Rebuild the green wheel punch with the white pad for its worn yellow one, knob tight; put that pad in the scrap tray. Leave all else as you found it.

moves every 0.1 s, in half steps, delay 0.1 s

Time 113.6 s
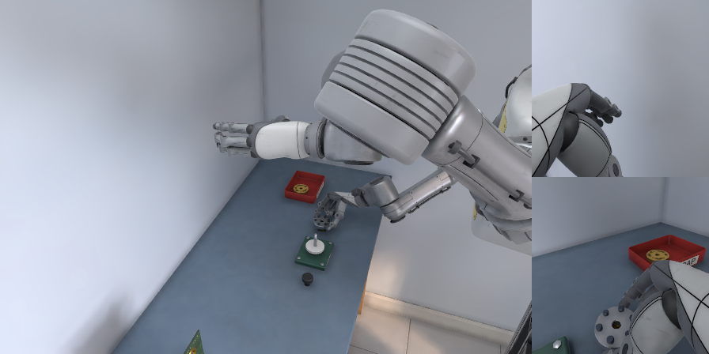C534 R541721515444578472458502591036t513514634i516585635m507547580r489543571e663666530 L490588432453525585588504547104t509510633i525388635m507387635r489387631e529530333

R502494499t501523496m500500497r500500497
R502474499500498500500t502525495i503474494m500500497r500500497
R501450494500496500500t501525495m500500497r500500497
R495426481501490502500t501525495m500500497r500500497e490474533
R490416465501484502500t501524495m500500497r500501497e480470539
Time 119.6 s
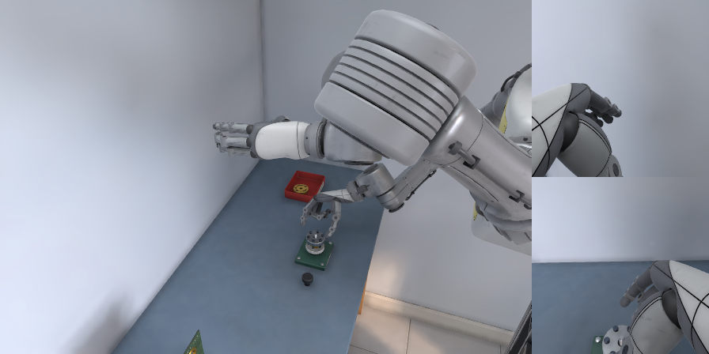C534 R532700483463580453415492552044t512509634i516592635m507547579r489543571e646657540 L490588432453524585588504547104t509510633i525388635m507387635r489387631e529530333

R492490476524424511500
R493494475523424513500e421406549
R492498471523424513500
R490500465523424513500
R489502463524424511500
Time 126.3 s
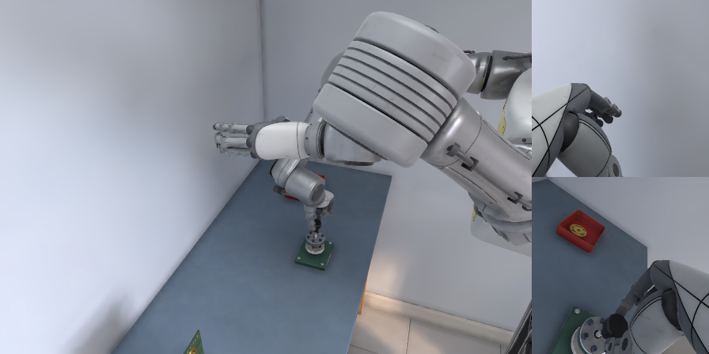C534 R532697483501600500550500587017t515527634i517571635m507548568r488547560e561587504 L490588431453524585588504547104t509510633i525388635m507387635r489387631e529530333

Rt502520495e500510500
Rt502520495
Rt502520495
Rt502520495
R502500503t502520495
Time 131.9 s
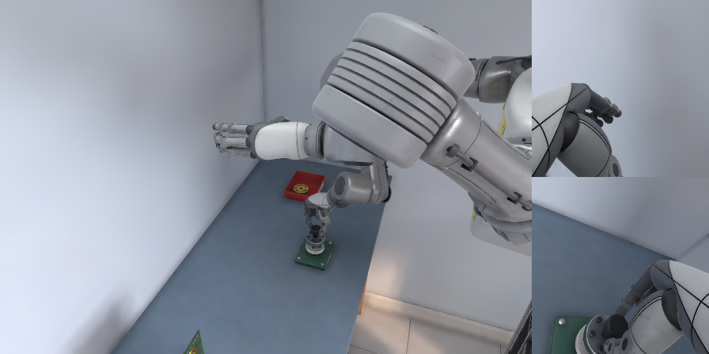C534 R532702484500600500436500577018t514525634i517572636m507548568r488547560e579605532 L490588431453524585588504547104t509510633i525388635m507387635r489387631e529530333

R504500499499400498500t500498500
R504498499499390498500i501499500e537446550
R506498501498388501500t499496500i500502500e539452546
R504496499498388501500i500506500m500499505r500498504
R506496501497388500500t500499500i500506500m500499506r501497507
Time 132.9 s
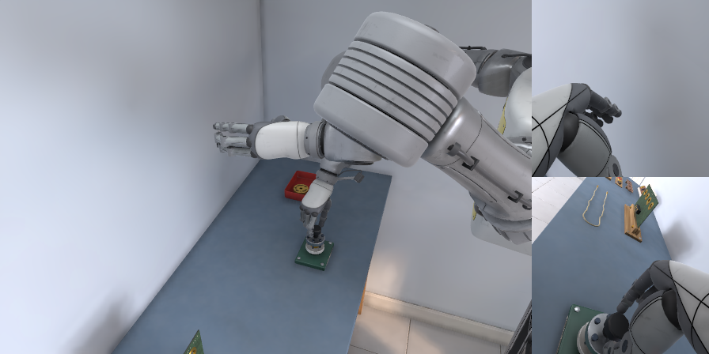C534 R533702484500600501444501417025t514522634i517579636m507547579r489543570e593593548 L490588432453525585588504547104t509510633i525388635m507387635r489387631e529530333

R502498499497390500500e462538461
R502498499499390498500
R502498499499388498500
R500496500500388500500
R502496499502388499500m500500501
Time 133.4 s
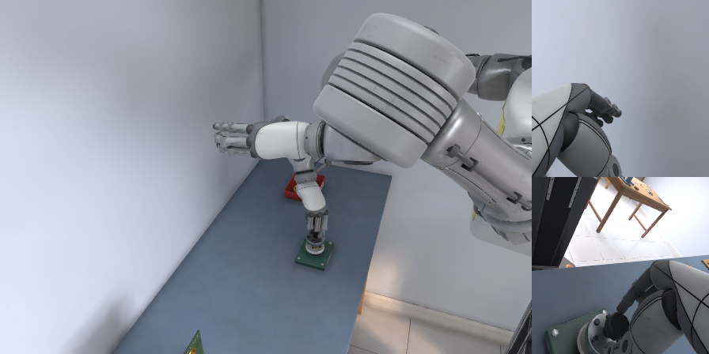C534 R533703484499600499537500407025t514522634i517579636m507547580r489543571e583600538 L490588432453525585588504547104t509510633i525388635m507387635r489387631e529530333

R502496499502388499500
R500496497502388499500
R502498499503390500500
R502498499503388500500e460494420
R502496499503388500500e469498435
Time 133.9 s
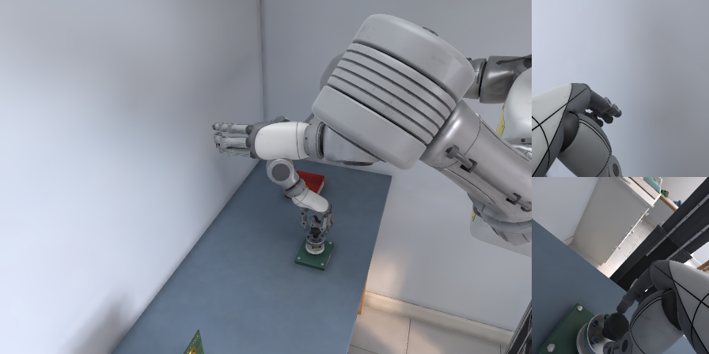C534 R532703484499600499598500478025t514522634i517579636m507547580r489543571e568601517 L490588431453524585588504547104t509510633i525388635m507387635r489387631e529530333

R502496499502388499500
R502498499502388499500
R502498499503392500500e484476467
R502496499503404500500
R502496499501426502500
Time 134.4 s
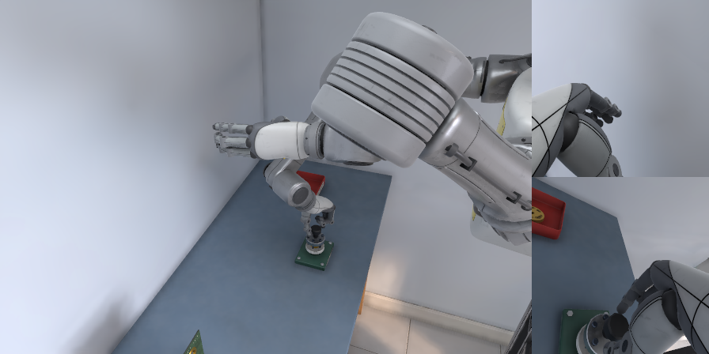C534 R532702484500600500574500567025t514522634i517579636m507547580r489543571e562596505 L490588431453524585588504547104t509510633i525388635m507387635r489387631e529530333

R502498499500460500500
hold
hold
R503498500
Rt501503500i500497500
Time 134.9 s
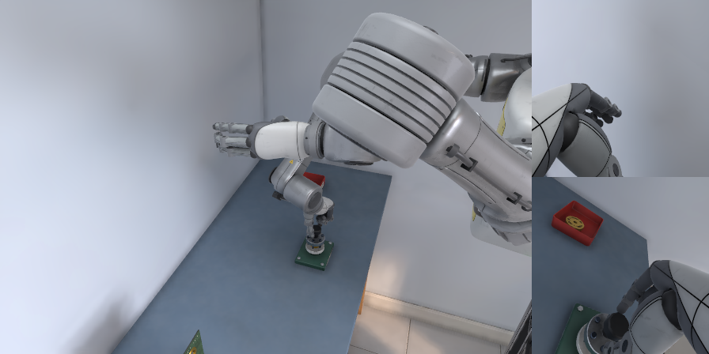C534 R532702484500600500555500583025t514522634i517579636m507547580r489543571e561592503 L490588432453524585588504547104t509510633i525388635m507387635r489387631e529530333

Rt501505500i500495500
Rt501505500i500495500
Rt501505500i500495500
Rt501504500i500497500
Rt500503499i500496499
Rt501511497i501488497m500500497r500500498
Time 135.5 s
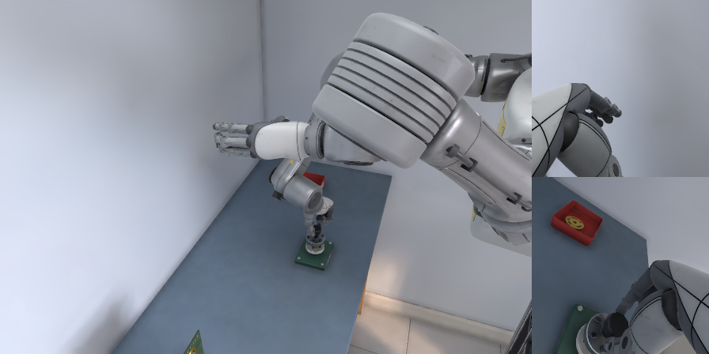C534 R532702484500600500555500583017t515527634i517574636m507547580r489543571e561592503 L490588431453524585588504547104t509510633i525388635m507387635r489387631e529530333

Rt501519495i502480494r500500497
R503498500500510500500t502522494i503477493m500500496r500500497
R503498500500534500500t502522494i503477493m500500497r500500497
R503498500500562500500t502523493m500500497r500500497
R503498500500588500500t502522493m500500497r500500497
R503500500500604500500t501522493m500500497r500501497
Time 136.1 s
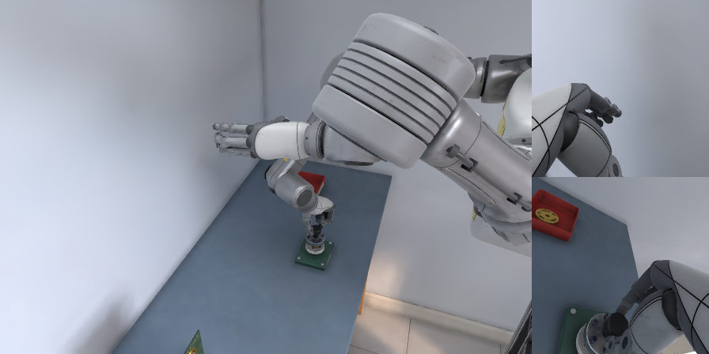C534 R532702484500600500578500563015t515529634i516573635m507547575r489543566e562596505 L490588431453524585588504547104t509510633i525388635m507387635r489387631e529530333

R504498502500610503500t501522493m500500497r500501497
R506498501500610503500t501522493m500500497r500501497
R504498499498608501500t501522493m500500497r500501497
R503498500498610501500t501522493m500500497
R504498499498610501500t501522493m500501497r500501499
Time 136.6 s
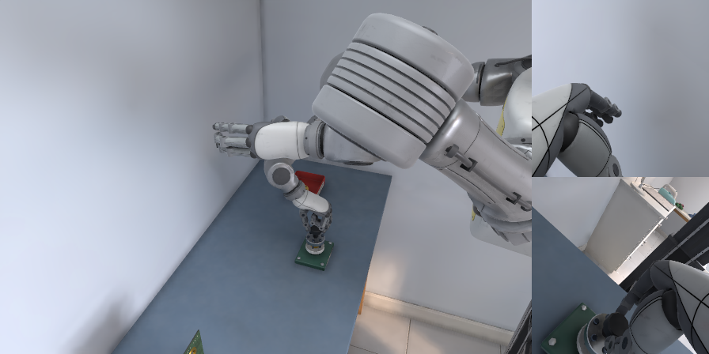C534 R532702484500600501596500472015t515529634i516573635m507547570r489545561e569606517 L490588432453525585588504547104t509510633i525388635m507387635r489387631e529530333

R504498499498610501500t501522493r500502499
R503498500498608501500t501523494e567506582
R503498500498610501500t501523494
R504500499498610501500t501523493
R504500499500610503500t501523493
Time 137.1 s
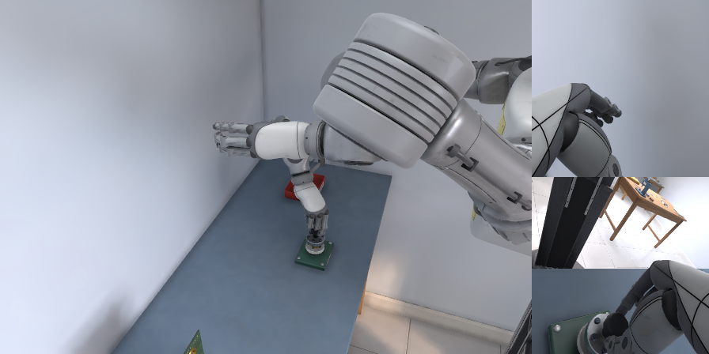C534 R532702484501600501530500405016t515528634i516572635m507548568r489547560e584609537 L490588432453524585588504547104t509510633i525388635m507387635r489387631e529530333

R503500500500608503500t501523493
R503500500500610503500t501523493
R503498498500610503500t501523493
R502498493500608503500t501522493
R502498493497608502500t501523493e414382438 Le497500502
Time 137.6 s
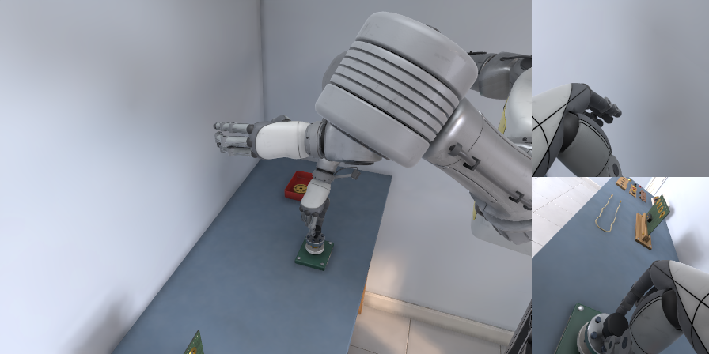C534 R532703484501600500438501422016t515528634i516572635m507548568r489547560e595600550 L490588432453524585588504547104t509510633i525388635m507387635r489387631e529530333

R501496494500610503500t501523493e420418430 Le497500502
R500496497501610502500t501524493i503480493e453480456
R503498500506608501500t501526493i503482494e486540485
R506498501506608501500t501526493e507586502 Le499498506
R507498499504610499500t501526493
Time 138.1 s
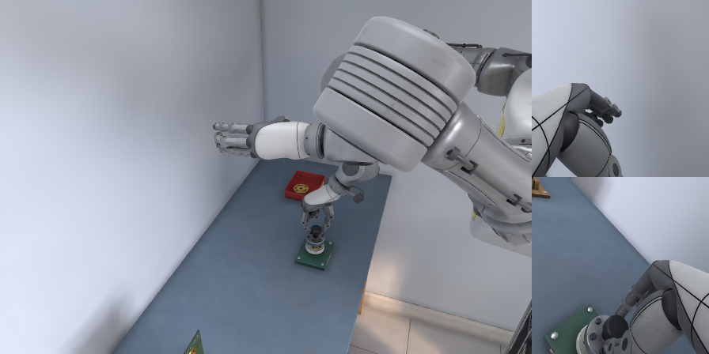C534 R532703484500600498400500507017t515526634i516570635m507548568r489547560e582587540 L490588431453524585588504547104t509510633i525388635m507387635r489387631e529531332

R504500499503610500500t501526492
R503500498503604500500t501525492i503480493e470562452
R503498498504592499500t501524493
R505498496504572499500t500524493e478536462
R505498496503538500500t501524493i503479493
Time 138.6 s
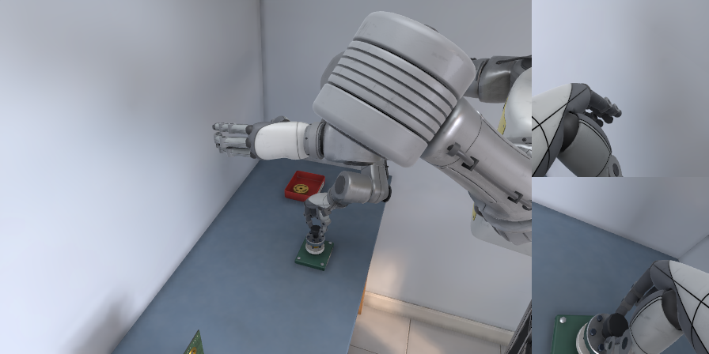C534 R532703484500600499444501583016t515528634i517572635m507548568r489547560e579605533 L490588431453524585588504547104t509510633i525388635m507387635r489387631e529530333

R503498498t500524493
Rt500523493
Rt500523493
Rt500523493
Rt500520494i503481494
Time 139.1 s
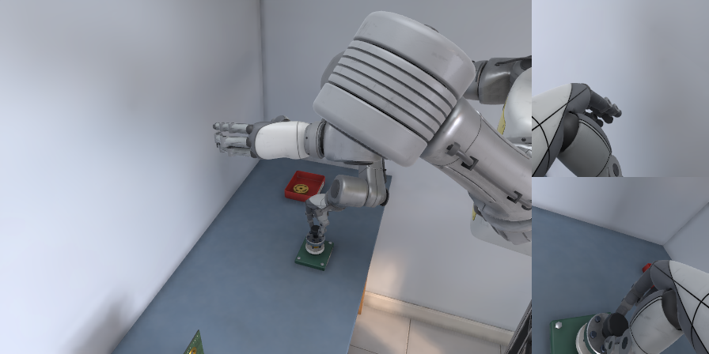C534 R532703484500600500453500588016t515528634i516572635m507548568r489547560e578608530 L490588432453524585588504547104t509510633i525388635m507387635r489387631e529530333

R503498498500488500500t500508498i501492498
R502498499500470500500t500499500i500500501
R503498500500440500500i500499500e513468526
R503498500500410500500t500499500i501500500
R503496500498392501500t500499500e531442549
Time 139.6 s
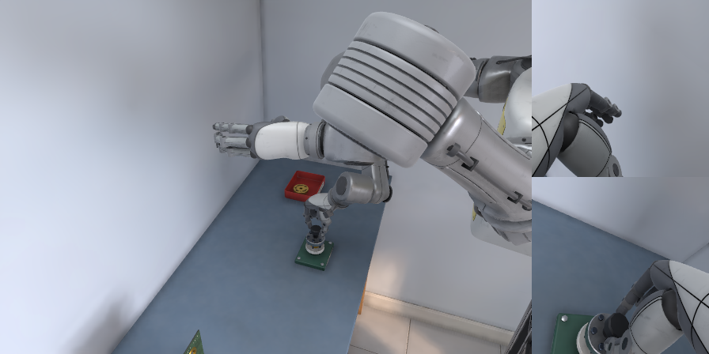C534 R532703484500600501429500570018t515527634i516574636m507548568r489547560e579605533 L490588431453524585588504547104t509510633i525388635m507387635r489387631e529530333

R504498502497386500500t499498500i500502500
R505498503497386500500t499495500i500505500m500499503r500499502e557472560
R505498503497386500500m500499506r500497506
R504496502498386501500t500497500m500500506r500497507
R502496503498386501500m500500507r500498507
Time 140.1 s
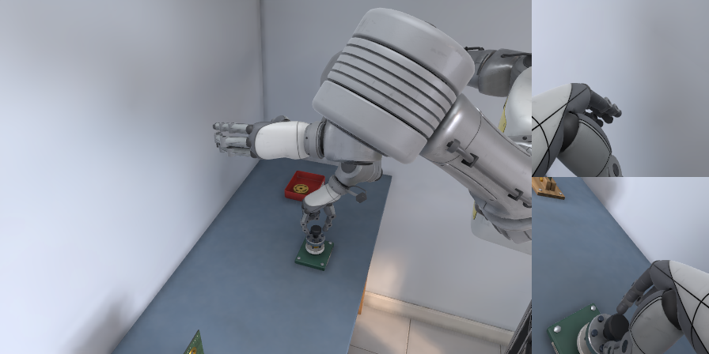C534 R532703484500600501402500479025t514522634i517579636m507547572r489545564e589595545 L490588432453524585588504547104t509510633i525388635m507387635r489387631e529530333

R501498502497386500500t500501500m500500506r500499505
R502498503499386498500m500499505r500500504
R502498503499386498500e486530485
R502498503499388498500m500500502
R502498503499388498500
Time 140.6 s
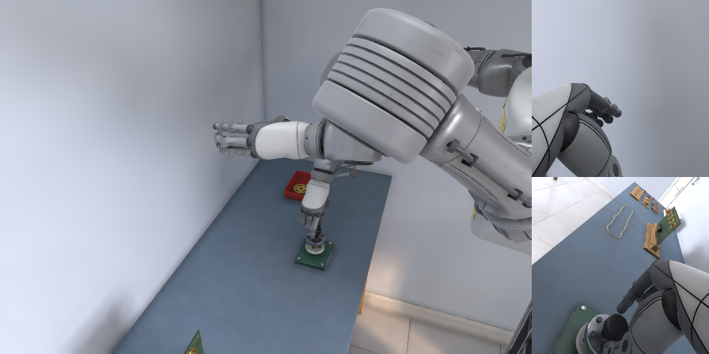C534 R532703484499600501465501406024t514522634i517579636m507547579r489544571e592595547 L490588432453525585588504547104t509510633i525388635m507387635r489387631e529530333

R500496500499388498500
R500496500500386497500
R499496498500386497500
R500496497500386497500i499500500
R500498497502388499500
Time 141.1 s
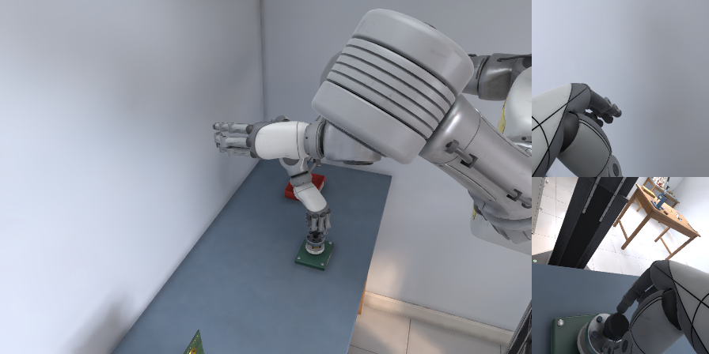C534 R533703484499600499560500420025t514522634i517579636m507547580r489544571e578600532 L490588432453525585588504547104t509510633i525388635m507387635r489387631e529530333

R502498499503388500500
R502496499502386499500e455510416
R500496500502386499500
R503498500502386499500e474494441
R502496499503386500500
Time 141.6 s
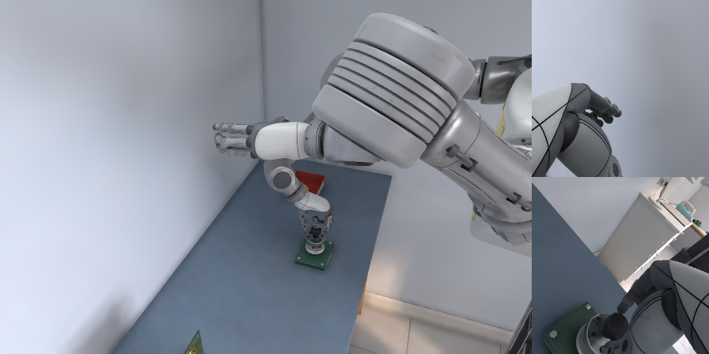C534 R532703484500600499600500507025t514522634i516580636m507547580r489544571e565601512 L490588431453524585588504547104t509510633i525388635m507387635r489387631e529530333

R502498499503388500500e481476459
R502498499503398500500e487478474
R502498499500412500500
R500496497500444500500
R502498499500474500500
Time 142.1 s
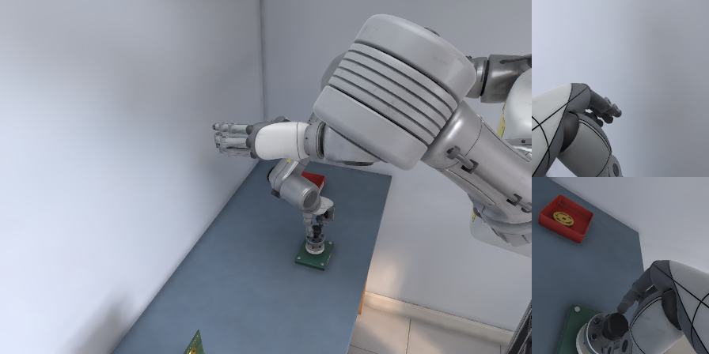C534 R532703484500600499558500581025t514522634i516580636m507547580r489544571e561594505 L490588431453524585588504547104t509510633i525388635m507387635r489387631e529530333

hold
hold
Rt500501500i500497500
Rt501504500i500494500
Rt501505500i500493500
Ri500493499
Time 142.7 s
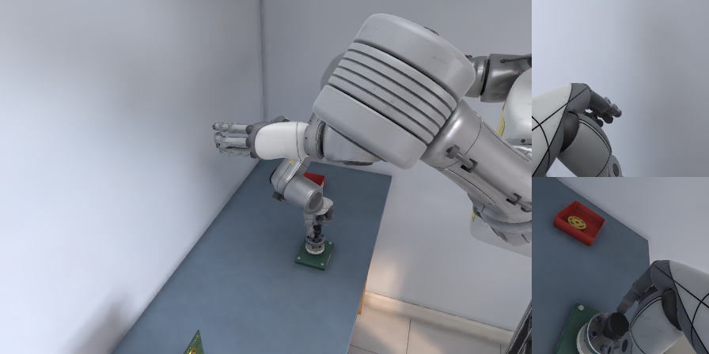C534 R532703484500600500554500584022t514524634i516577636m507547580r489544571e561593504 L490588432453524585588504547104t509510633i525388635m507387635r489387631e529530333

Rt500504500i500498499
R503498500t500501500i501495499
Rt501509498i502487497m500500498r500500498
Rt501518495i503479494m500500496r500500497
R503498500501502502500t502522493i504475492r500500497
R503498500501522502500t502521493m500500497r500500497
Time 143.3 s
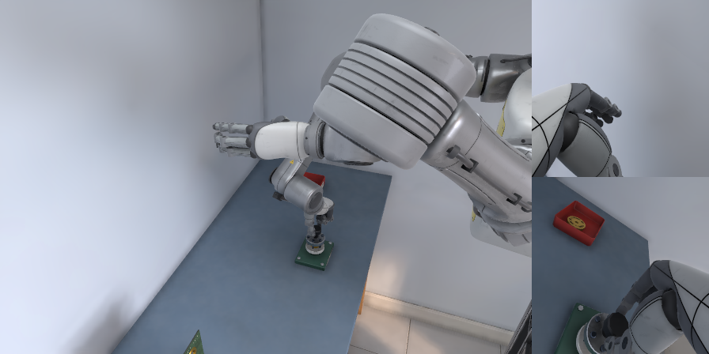C534 R532703484500600500554500584016t515528634i516573635m507547578r489544569e561593504 L490588432453524585588504547104t509510633i525388635m507387635r489387631e529530333

R503498500500550500500t501521493m500500497r500500497
R503498500500578500500t501521494i502476492m500500497r500500497
R503498500500598500500t502521494m500500497r500500497
R503498500498608501500t502521494m500500497r500501497
R503498500498610501500t502522494m500500497r500501497
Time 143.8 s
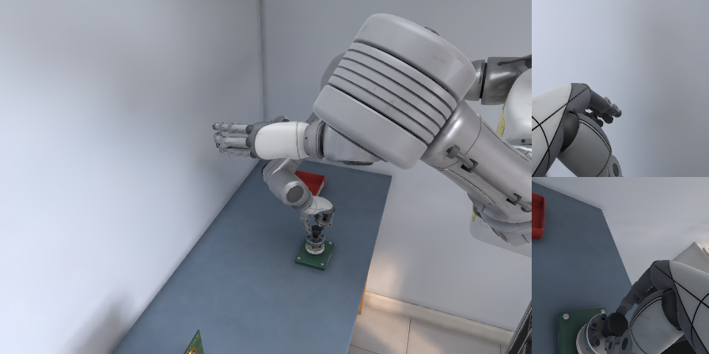C534 R532703484500600501592499539015t515528634i516572635m507547573r489544564e563600507 L490588432453525585588504547104t509510633i525388635m507387635r489387631e529530333

R503498500498610501500t502522494m500500497r500501497
R503498500498608501500t502522494m500500497r500501498
R503498500498608501500t502522494m500501498
R504498499498610501500t502522494m500501498r500502499e552514576
R504498499498610501500t502522494
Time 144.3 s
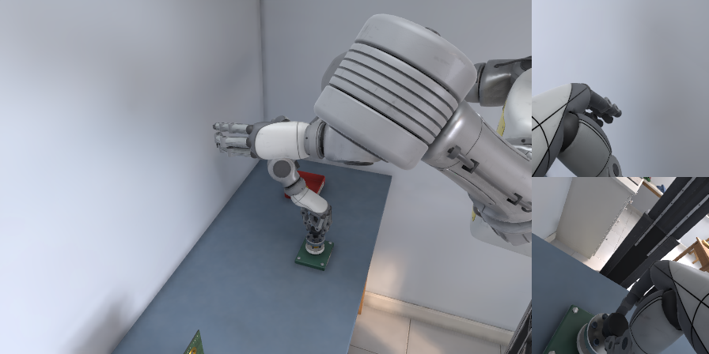C534 R532703484500600500584500446016t515528634i516572635m507548569r489546561e573609523 L490588432453524585588504547104t509510633i525388635m507387635r489387631e530530333

R503498500498610501500t502522494
R503498500498610501500t502522493i504477493
R503498500498610501500t502522493
R503498500498610501500t502522493
R504498499500610503500t502522493
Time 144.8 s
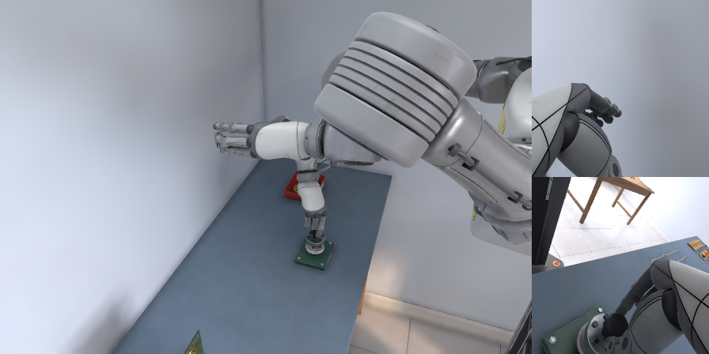C534 R532703484501600500502500400016t515528634i517572636m507548568r489547560e590609543 L490588432453524585588504547104t509510633i525388635m507387635r489387631e529530333

R504498499500610503500t502522493
R505498496500610503500t502522493
R504498492498608501500t502522493
R502496493498608501500t502523494e404388423 Le497500502
R502496496501610502500t503524494i503479493e429440436
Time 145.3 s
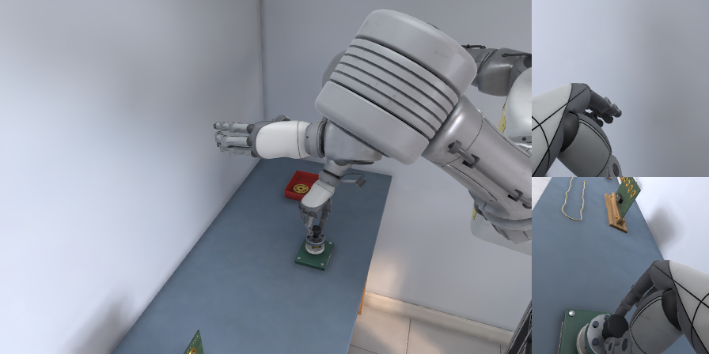C534 R532703484500600498418499443017t515526634i517570635m507548568r489547560e590591546 L490588432453525585588504547104t509510633i525388635m507387635r489387631e529530333

R503496500503610500500t503525493i503481493e467508467
R507498499504610499500t503527493i502483494e500566497
R507500499504608499500t503526493e505592496
R507500499504608499500t504527492i503481493
R504500499504608499500t503524493e469564453
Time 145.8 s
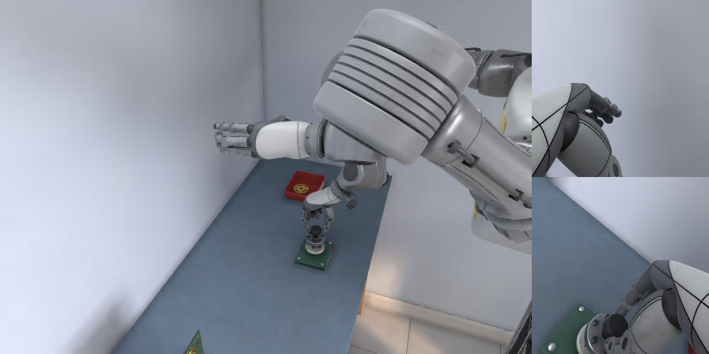C534 R532703484500600498407501536016t515527634i516571635m507548568r489547560e583594540 L490587432453524585588504547104t509510633i525388635m507387635r489387631e529530333

R505498496504600499500t503524493
R505498496504586499500t503523493i503479493e473542455
R505498496503554500500t503523493
R503498498503522500500t503523493i503478493
Rt503523493
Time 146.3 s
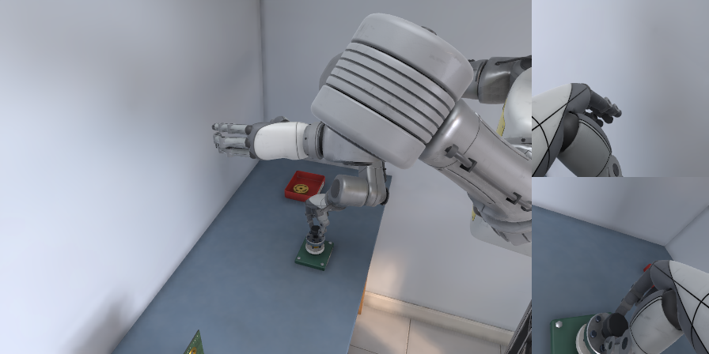C534 R532703484500600500453500588016t515528634i517572635m507548568r489547560e578607530 L489588431453524585588504547104t509510633i525388635m507387635r489387631e529530333

R503498498t503523493
R503498498500498500500t502520494i502481494
R503498498500486500500t501508498i501492498
R502498499500470500500t500499500i501500500
R502498499498440501500i501500500e514468527
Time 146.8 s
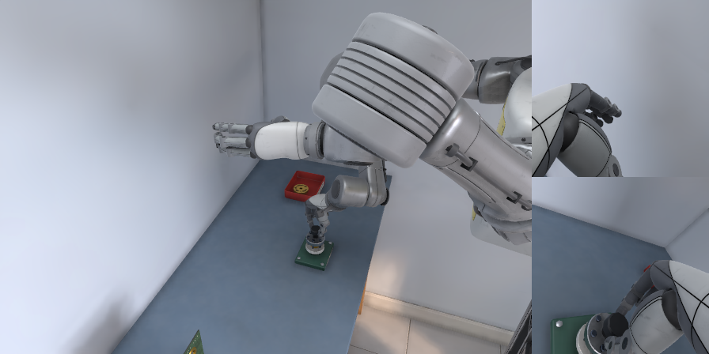C534 R532703484500600501448500585017t515528634i516573636m507548568r489547560e577607530 L490588431453524585588504547104t509510633i525388635m507387635r489387631e529530333

R503498500498410501500t500499500
R504498502500392500500t500499500i500500499e532444551
R506500501499386498500t500498500i500502500e551464562
R504498499497384500500t499495500i500506500m500499503r500499502
R504498502497384500500m500499506r500497506
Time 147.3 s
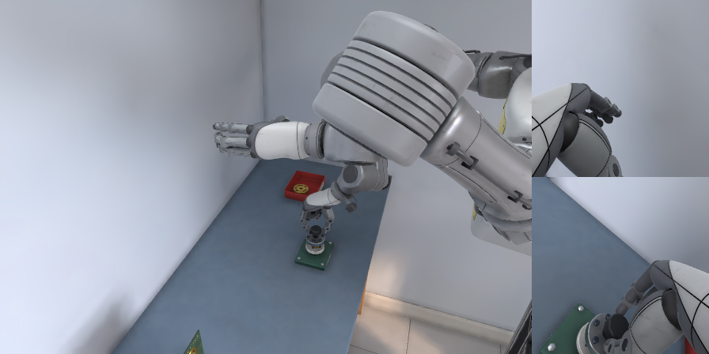C534 R532703484501600501402501519020t514525634i517575635m507548568r489547560e583597540 L490588431453524585588504547104t509510633i525388635m507387635r489387631e529530333

R502496503498386501500t499498500i499503500m500500506r500497507
R504498502497386500500m499500507r500498507
R506498501497386500500m499500506r500499505
R504498502497386500500m500499505
R502498503499386498500m500500502r500500502e491534489
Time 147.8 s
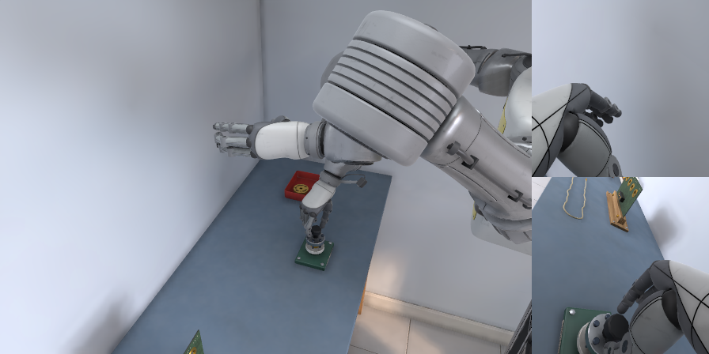C534 R532703484500600501431500428025t514522634i516579636m506547578r489543570e592593548 L490588432453525585588504547104t509510633i525388635m507387635r489387631e529530333

R502498503499386498500m500500502
R502500503500386497500
R500498500499386498500
R500498500499386498500
R502498499500386497500
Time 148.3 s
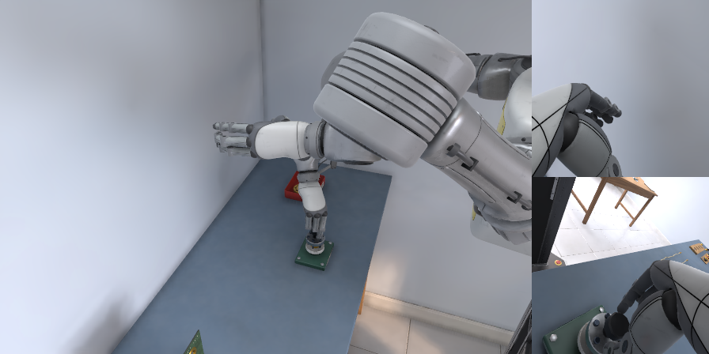C534 R533703484499600500524500403025t514522634i516579636m507547580r489543571e585600541 L490588432453525585588504547104t509510633i525388635m507387635r489387631e529530333

R502496499502386499500
R502496499502386499500e430502397
R502496499502386499500
R502498499502386499500e456504415
R502498499503386500500
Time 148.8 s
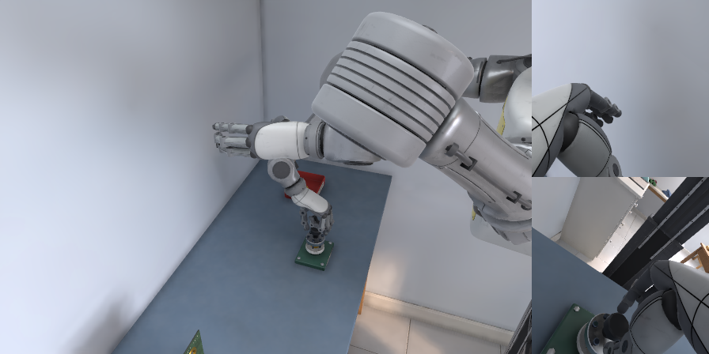C534 R532703484500600499595500468025t514522634i516579636m507547580r489543571e569601519 L490588431453524585588504547104t509510633i525388635m507387635r489387631e529530333

R503498500503386500500e470496439
R502496499503386500500
R502498499503388500500e480478458
R502496499503396500500e486480473
R502498499502412499500
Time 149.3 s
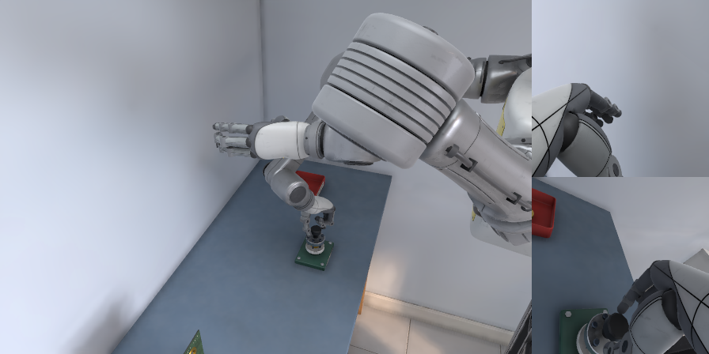C534 R532703484500600499579501562025t514522634i516579636m507547580r489543571e562597506 L490588431453524585588504547104t509510633i525388635m507387635r489387631e529530333

R502498499502444499500
R502498499501476502500
hold
R503498500500500500500
hold
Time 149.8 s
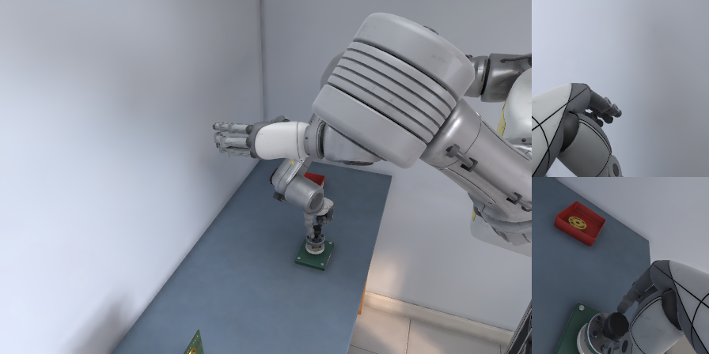C534 R532703484500600500553500585025t514522634i516579636m507547580r489543571e561593504 L490588432453524585588504547104t509510633i525388635m507387635r489387631e529530333

hold
Rt500501500i500498500
Rt501504500i500495500
Rt501505500i500494500
Ri500494500
Rt501504500i500494500
Rt501504500i500499499
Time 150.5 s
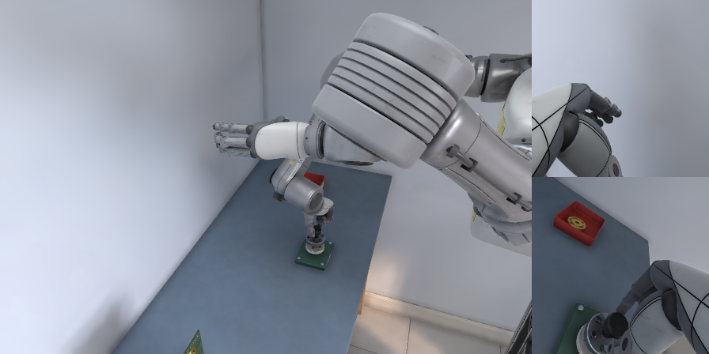C534 R532703484500600500554500584018t515526634i516575636m507547580r489543571e561593504 L490588431453524585588504547104t509510633i525388635m507387635r489387631e529530333

Rt500502500i500495499
Rt501510498i502487497m500500498r500500498
Rt501518495i503478494m500500496r500500497
Rt502522493i504475492r500500497
R503498500500502500500t501521493m500500497r500500497
R503498500500522500500t502522493m500500497r500500497
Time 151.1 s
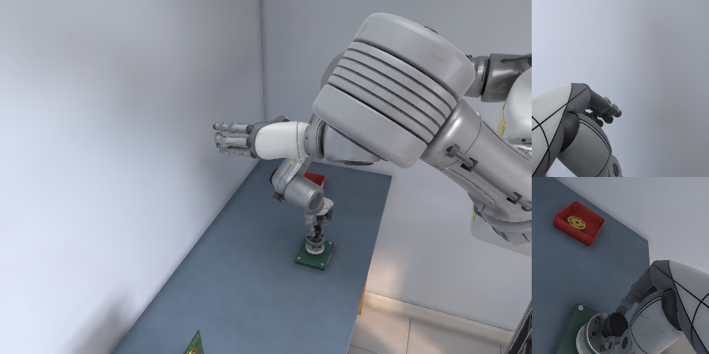C534 R532703484500600500554500584015t515528634i517573636m507547577r489544568e561593504 L490588432453524585588504547104t509510633i525388635m507387635r489387631e529530333

R501500502500548500500t502522494i503476492m500500497r500500497
R501500502500578500500t502522494m500500497r500500497
R503500500500598503500t502522494m500500497r500501497
R503500500500608503500t502522493m500500497r500501497
R504500502498610501500t502522493m500500497
